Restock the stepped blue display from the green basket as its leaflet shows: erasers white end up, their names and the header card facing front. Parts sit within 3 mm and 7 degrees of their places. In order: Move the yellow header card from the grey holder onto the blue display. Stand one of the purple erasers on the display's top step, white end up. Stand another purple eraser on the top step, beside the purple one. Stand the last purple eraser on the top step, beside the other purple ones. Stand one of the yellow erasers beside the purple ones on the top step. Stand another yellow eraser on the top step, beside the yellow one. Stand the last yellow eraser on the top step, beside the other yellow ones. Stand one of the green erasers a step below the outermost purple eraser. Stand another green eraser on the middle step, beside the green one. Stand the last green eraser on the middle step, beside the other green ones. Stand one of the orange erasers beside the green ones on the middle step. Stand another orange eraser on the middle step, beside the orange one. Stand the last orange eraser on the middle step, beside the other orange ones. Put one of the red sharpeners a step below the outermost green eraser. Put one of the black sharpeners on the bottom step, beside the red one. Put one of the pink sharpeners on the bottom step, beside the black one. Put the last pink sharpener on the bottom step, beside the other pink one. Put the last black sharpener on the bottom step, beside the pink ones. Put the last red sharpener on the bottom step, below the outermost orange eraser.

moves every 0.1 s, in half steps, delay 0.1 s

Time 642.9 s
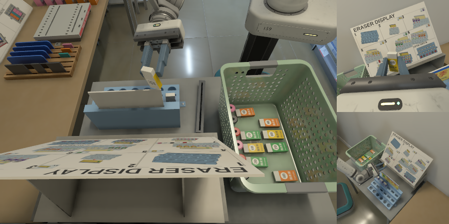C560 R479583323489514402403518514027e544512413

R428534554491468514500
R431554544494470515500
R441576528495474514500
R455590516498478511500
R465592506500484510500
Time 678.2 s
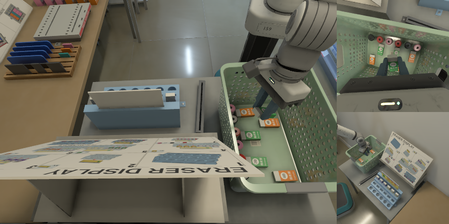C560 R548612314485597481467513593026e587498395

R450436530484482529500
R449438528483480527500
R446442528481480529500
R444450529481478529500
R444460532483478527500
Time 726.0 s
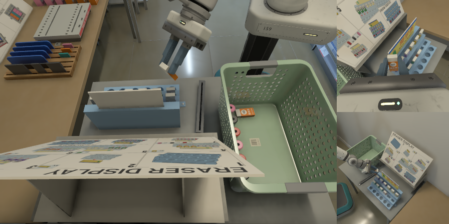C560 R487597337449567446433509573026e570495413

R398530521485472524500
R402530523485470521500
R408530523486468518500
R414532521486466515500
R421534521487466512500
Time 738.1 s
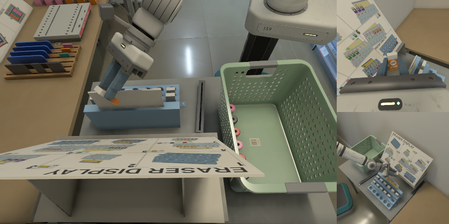C560 R452591315438553442439514578027e553511399

R390516512485480526500
R399524532485480526500
R412530553489480526500
R430536570492478523500
R447544579494476519500
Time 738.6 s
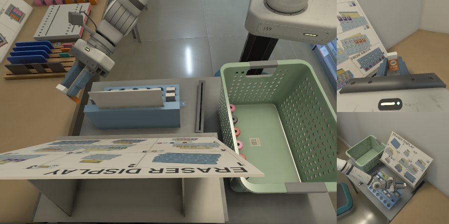C560 R425597323441531426423505563027e533530403

R465554583498474514500
R482562583500470510500
R508570571499466506500
R529578556498464501500
R541574535498466501500
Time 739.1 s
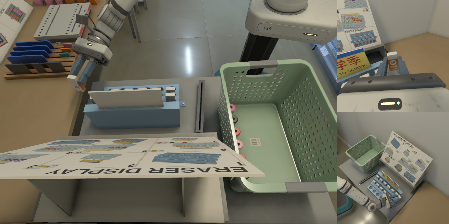C560 R422616345464525410407498536027e517548418

R544566519499470498500
R538548507500478497500
R528532501500484497500
R517516500499490498500
R507506500
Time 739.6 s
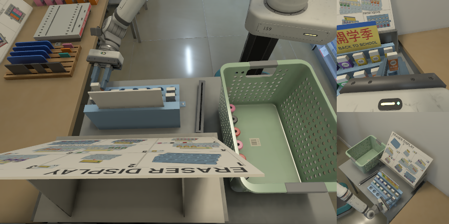C560 R431628348483525405402500518027e513557421

hold
R500500500
hold
hold
R501510502501500502500
R501522502
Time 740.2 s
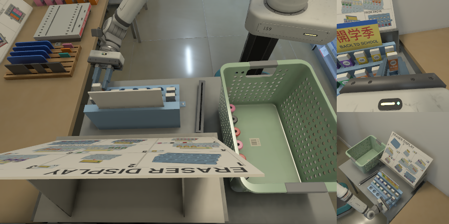C560 R431628348483524405402499518027e513557421

R501522502
R501514502
R501510502
R500512500
R500518500
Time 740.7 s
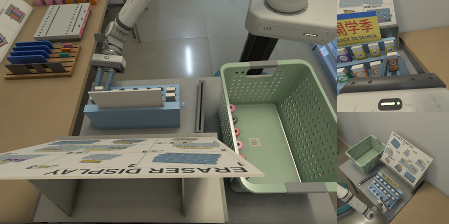C560 R431633348483525405402499518027e512560421

R500520500
R500518500
R500516500
hold
hold
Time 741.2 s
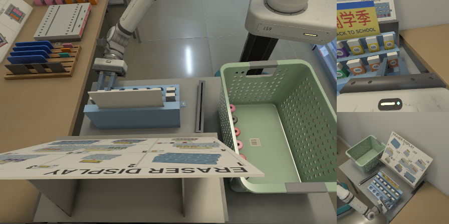C560 R431638348483525405402499517027e511564421

R500500500
hold
R500500500501500502510
hold
hold
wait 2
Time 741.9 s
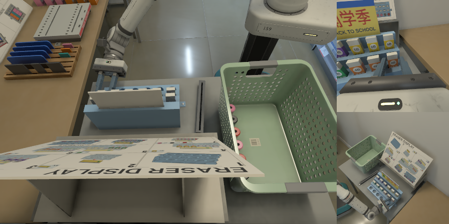C560 R431638348483525405402498518037e511564420

hold
R504484519
R512468536500502497500
R532452533505506494500
R556446516510510487500
R575448494517514483500
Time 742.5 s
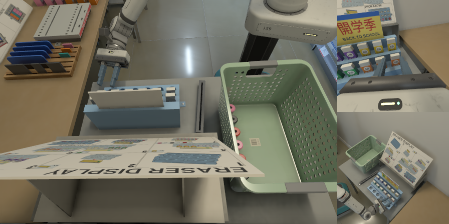C560 R438629354480530407402502522037e516548423

R586454481520516480500
R591460472520516480500
R593462468520518480500
R594464465520518480500
R594466465519518481500
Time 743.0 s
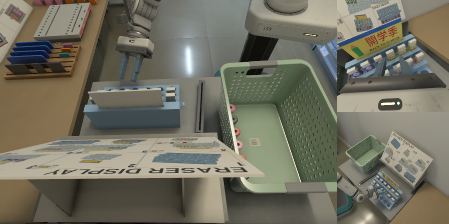C560 R462618347472550418409514540037e536518416

R594468465518520484500
R593470464516520485497
R591470462516520485500
R590470461516520488500
R591472458514520489500
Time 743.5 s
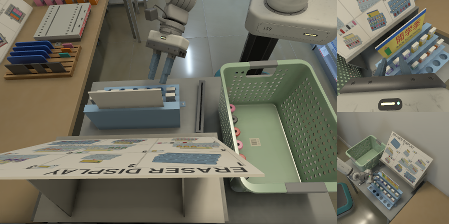C560 R484610338466564432420518557034e554504412

R589472456514522489500
R588474455513522490500
R587474453511522492500
R585476454511522492500
R585480454511524492500
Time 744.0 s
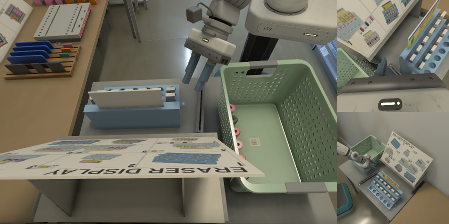C560 R509603326459575448436516575034e575495408

R590486453511524492500
R590490451511524492500
R588504447510526490500
R584520445512528489500
R570544446514528489500
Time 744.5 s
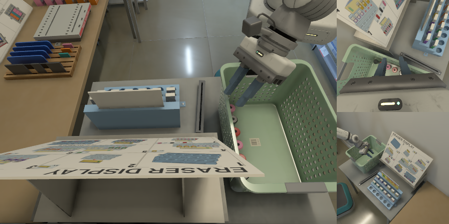C560 R532601312455583467457513589034e588495401

R554566448513528490500
R535584449510526490500
R520592453508526491500
R508594457508524494500
R503594460508522494500
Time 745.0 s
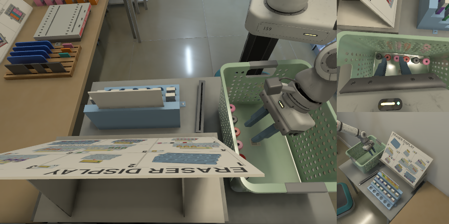C560 R543621299456589488483505598034e589509378

R501584467506520495500
R501570474503516498500
R501548482502512499500
R500530490502508499500
R499514496
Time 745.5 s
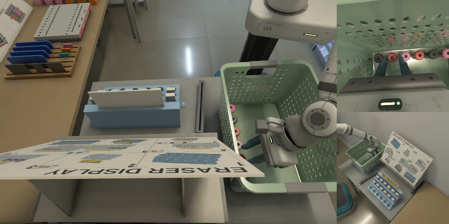C560 R544641291458591500499500600034e586529361

hold
R500500500
hold
hold
R497506500
R496516501
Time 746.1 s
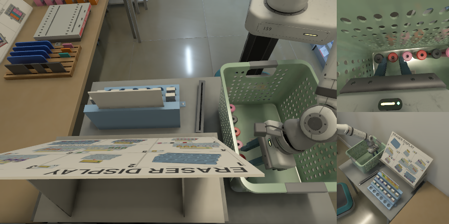C560 R544642291458591500499500600034e586530361

R494524499
R494524499
R496522501
R496520501
R497514500
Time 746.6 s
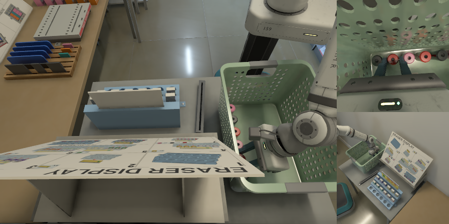C560 R542647291458591500499500600034e585533359

R497508500
R500504500
hold
hold
R500498500501500502466
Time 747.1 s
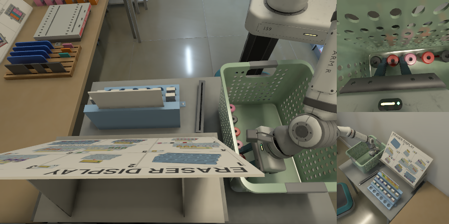C560 R542650291458591500499500600034e585535358

hold
hold
hold
hold
hold
R503476500
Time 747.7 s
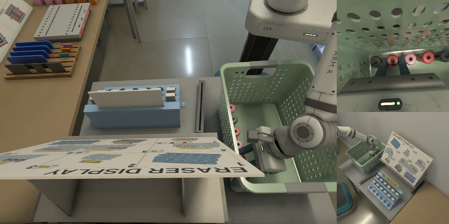C560 R542649291458591500499499600030e585535358

R505450504498500501500
R506424511495494504500
R504408519493488508500
R503400530492480513500
R503400540490474517500
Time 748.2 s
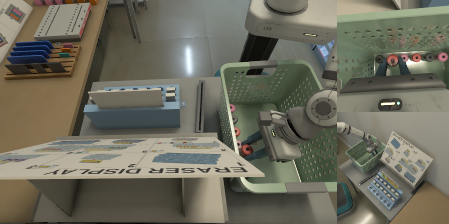C560 R543632293454589493492503600030e587523365

R502406546487470517500
R501412549487468517500
R498416551491468514500
R495420554492466513500
R484426556494466512500
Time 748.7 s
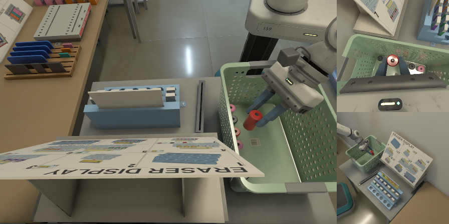C560 R543605308447578467459510591030e593497394

R470436560496464511500
R449450562500464510500
R434468566502464509500
R426488568506466508500
R422506570509466506500
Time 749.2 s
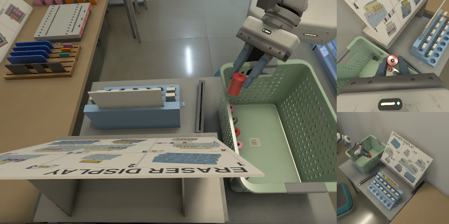C560 R529594326454574450430505571030e591489414

R427526569512466503500
R435546570513466500500
R444560569516466498500
R450568567518466497500
R453574565516468495500
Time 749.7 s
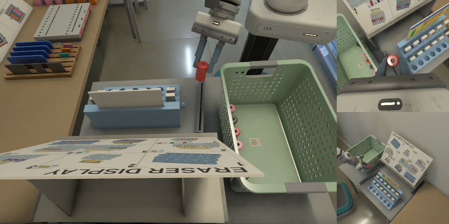C560 R512607344472580448411498545030e577492417

R452578563516468495500
R450582557515466496500
R450584550514466495500
R450582537514470495500
R452576526512472496500
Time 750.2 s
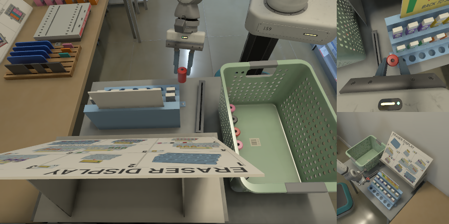C560 R500627358490588453402498517030e558501414

R460562513509476498500
R471544504506484498500
R483524500504492499500
R492510499502496499500
R497504500500498500500
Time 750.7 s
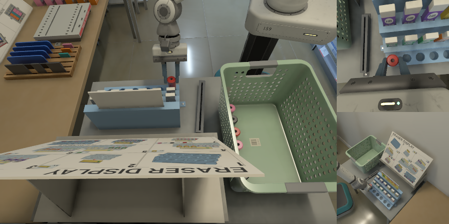C560 R491640360499591458400500501030e543513411

hold
hold
hold
R500506500
R500512500501498502500
R500514500
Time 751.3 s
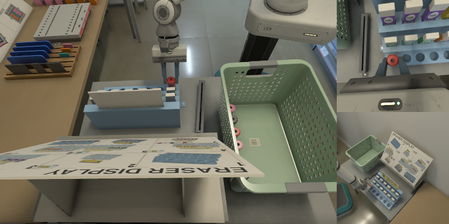C560 R491640360499591458400499500030e543514411

R500512500
R500510500
R500512500
R501516502
R501520502
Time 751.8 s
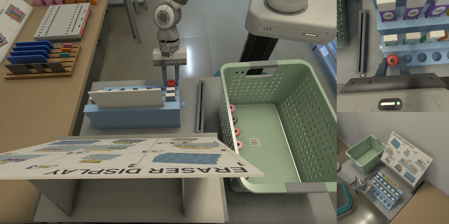C560 R491644360499591458400499500030e541517409

R500520500
R500516500
R500508500
hold
hold
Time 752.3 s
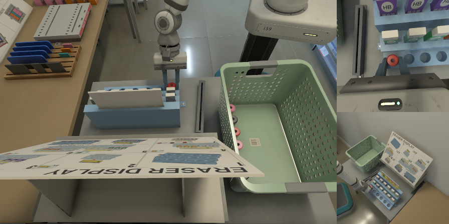C560 R491648360499591458400499499030e539519409

R500500500500500500510
hold
hold
hold
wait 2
R500476507
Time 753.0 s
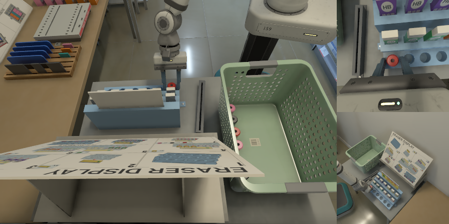C560 R491648360499591458400499499040e539519409

R502450513500502500500
R510424507496508501500
R521412495491516502500
R533410478488526504500
R541416465488532504500
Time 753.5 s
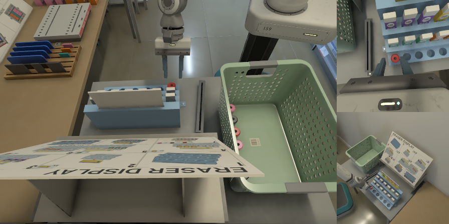C560 R495629360492588454401497512040e552505414

R543424458487534502500
R545430454487536502500
R547434455487536502500
R549438456487536502493
R552442456488534501500
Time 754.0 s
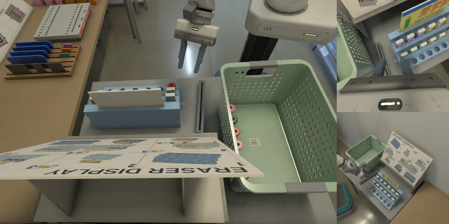C560 R508610348473582449410498545039e573493416

R555448457488534501500
R561458455490536500500
R568468454492536499500
R575480457493536498500
R576494458494536495500
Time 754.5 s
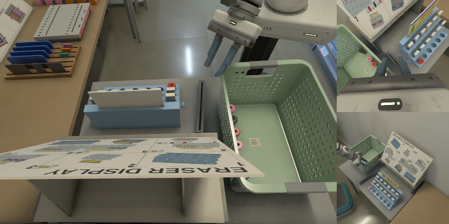C560 R524600337458577453428503569033e586489417

R572512459495536494500
R563528461498538491500
R551546465503536490500
R537560470504534489500
R519574476506534488500
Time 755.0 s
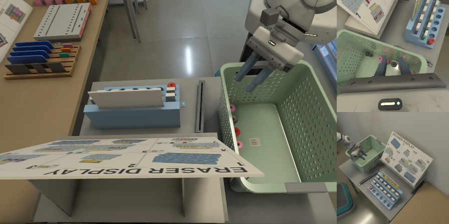C560 R541607327449580469457508590033e593491407

R509584481508534487500
R502592489509534486500
R501594494509532486500
R503588500509528488500
R505574504507522490500
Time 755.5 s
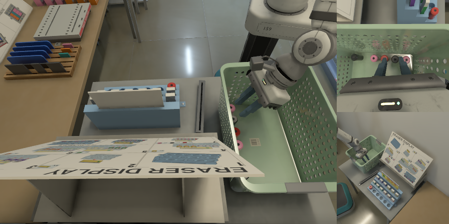C560 R543633323454589493491503600033e587507381

R505552504507516492500
R502532503504510495500
R501514502
R501502502
hold
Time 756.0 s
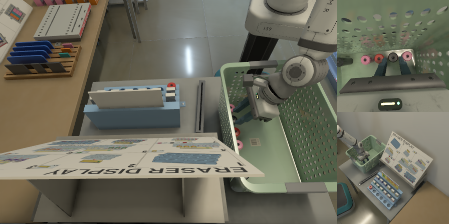C560 R543641324457590500499500600033e585513375

hold
R497510500
R496522501502500499500
R493526500
R493524500
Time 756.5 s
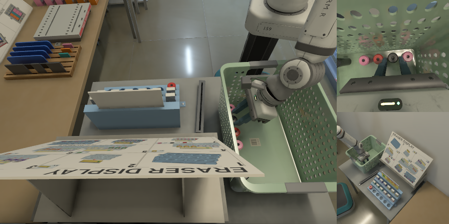C560 R543644324458591500499499600033e585514374

R496522501
R496520501
R497514500
R498506501
R500502500
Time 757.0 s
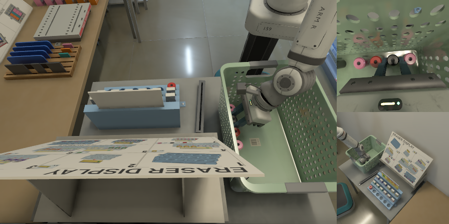C560 R541649324458591500499499600033e583518371

hold
hold
R500500500500500500467
hold
hold
hold
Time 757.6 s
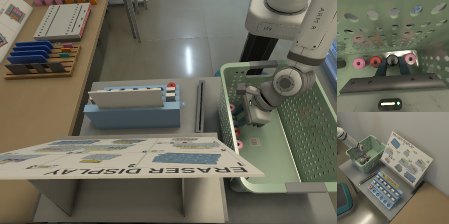C560 R541650324458591500499499600030e583518371

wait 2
R503476500
R506450501498498501500
R508422504497494502500
R508406507495488506500
R506396508491480512500
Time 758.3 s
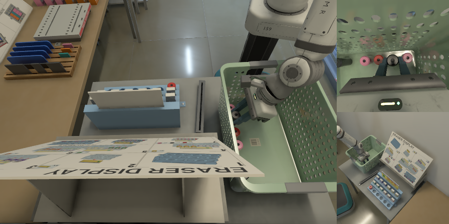C560 R543637324457590497496501600030e587508380

R506394511490472513500
R502398516488468514500
R498404521488468514500
R495410524490468513500
R488418524490466513500
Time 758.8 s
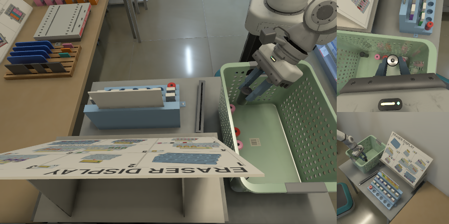C560 R543612327450583477471509595030e593494400

R473430527492464513500
R457440532494464512500
R437460536498466511500
R423478540503466510500
R414502541509464508500
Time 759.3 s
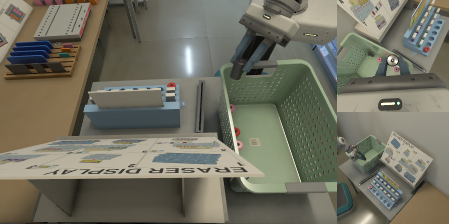C560 R532594337453576454438509578030e594486422

R412520543509464506500
R413538544512466503500
R416550545514466502500
R421558544513466500500
R423562544513468500500
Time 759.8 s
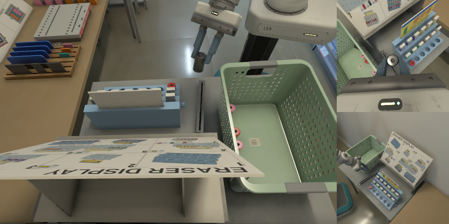C560 R511601348466579449417500555030e581489420

R427566542513468500500
R429570538513466498500
R431576531512466496500
R433580524512468496500
R443580517512468496500
